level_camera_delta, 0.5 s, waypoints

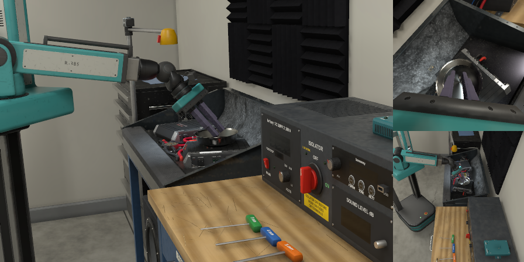R 52 419 1889, 63 77 -14, -63 39 -67, 22. Camera 1340, -1 22 98, 100 5 0

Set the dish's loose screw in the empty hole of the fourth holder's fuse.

R501498503434486477500
